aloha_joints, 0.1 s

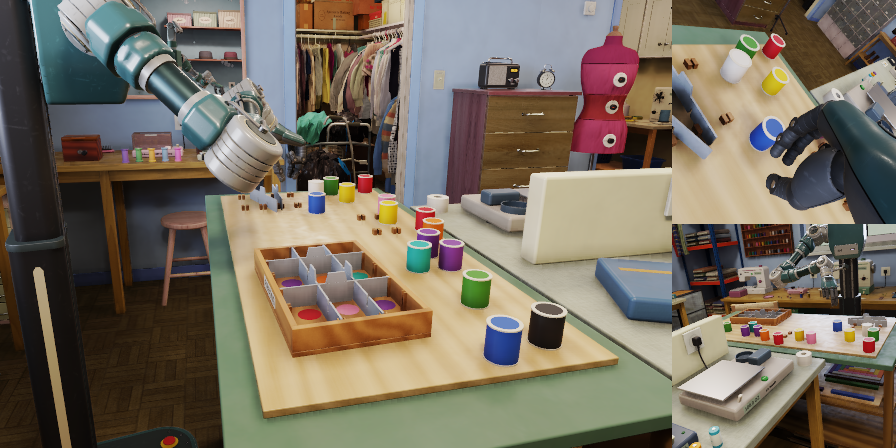R joints 40 38 -66 129 17 -80 57, 445 -1 124, 11 5 -99, 94 33 12, 15, tips 15 32 125, 24 62 125, 6 62 125, -10 40 66, -22 39 60. Torso joints 828. Base. Camera 44 -1166 369, 40 87 -29, 91 -41 1
[0.698, 0.658, -1.156, 2.243, 0.291, -1.389, 0.995, 0.16, 0.015, 0.032, 0.125, 0.024, 0.062, 0.125, 0.006, 0.062, 0.125, -0.010, 0.040, 0.066, -0.022, 0.039, 0.060, 0.828, 0.000, 0.000, 0.000]

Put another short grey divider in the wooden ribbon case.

[0.715, 0.412, -1.199, 2.124, 0.143, -1.596, 1.117, 0.16, 0.015, 0.031, 0.124, 0.024, 0.061, 0.126, 0.006, 0.061, 0.125, -0.010, 0.040, 0.066, -0.021, 0.039, 0.059, 0.828, 0.000, 0.000, 0.000]
